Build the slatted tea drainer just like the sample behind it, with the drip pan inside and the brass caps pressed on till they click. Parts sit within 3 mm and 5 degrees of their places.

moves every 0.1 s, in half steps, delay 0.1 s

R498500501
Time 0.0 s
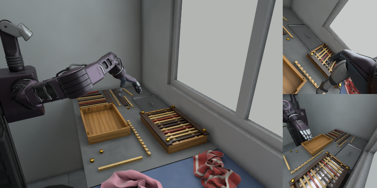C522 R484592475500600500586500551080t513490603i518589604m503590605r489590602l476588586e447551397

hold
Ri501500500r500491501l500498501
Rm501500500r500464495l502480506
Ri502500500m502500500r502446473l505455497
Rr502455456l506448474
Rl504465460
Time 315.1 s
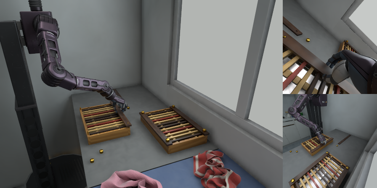C522 R466636513498600503593501538025t513519604i520557606m505558605r492533550l483532545e401563461

hold
hold
hold
R498504501
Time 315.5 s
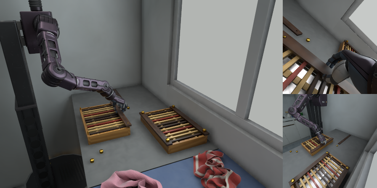C522 R466636513498600503593501538025t513519604i520557606m505558605r492533550l483532545e401564461

R498508501
hold
R500504503
hold
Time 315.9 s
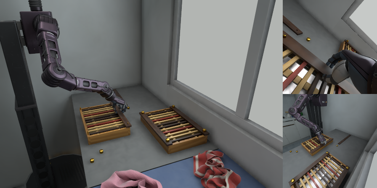C522 R466638513498600503593501538025t513519604i520557606m505558605r492533550l483532545e401564462

hold
hold
Rt500506499i500497499m500497499
Rt500499500i500499500m500499500
Rt500498500i500502500m500502500
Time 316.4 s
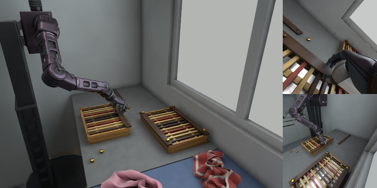C522 R466638513498600503593501538026t513519604i521557605m505558605r492533550l483532545e401564462

Rt500496500i500505500m500505500
Rt500494500i500510500m500508500r500500501l500500501
Rt500494500i500508500r500500503
Rt500497500i499504500l499501503
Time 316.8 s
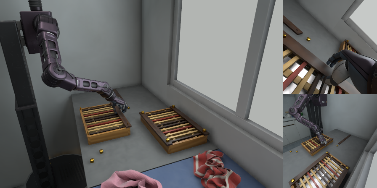C522 R466638513498600503593501538037t513514605i521564606m505564605r492533550l483532546e401564462

Rl500500503
Rr500500502
hold
R498490501r500500502l500500501
R498474501
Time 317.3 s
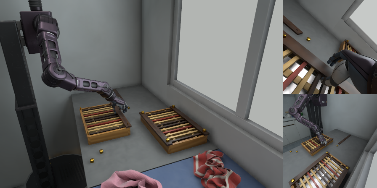C522 R466638513498600503593501538041t513512604i520566606m506566605r492533553l482532549e401564462

R498456514
R496442540r499501501l500500501
R491446570
R488460594
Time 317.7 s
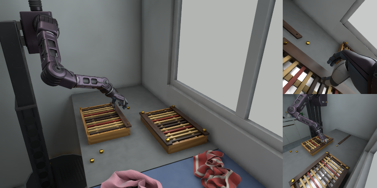C522 R466631516498600503593501538041t513512605i520566606m506566605r492533555l482532549e402562460

R486476608
R486486612499500498500
R486492615
R484496616
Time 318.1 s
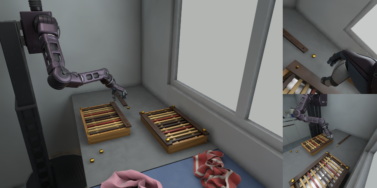C522 R463625535498600503593501538041t513512605i520566606m506566605r491534555l482532550e404572471

R483498615
R485500614497500500500e514538596
R485500614
R486500612
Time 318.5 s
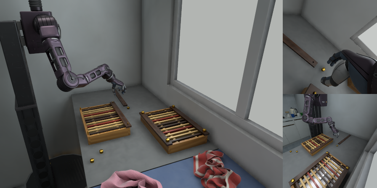C522 R461624558498600502593501537041t513512605i520566606m506566605r491534555l482532550e406582490

R484502609
R486506608499500498500
R485510604
R486518598
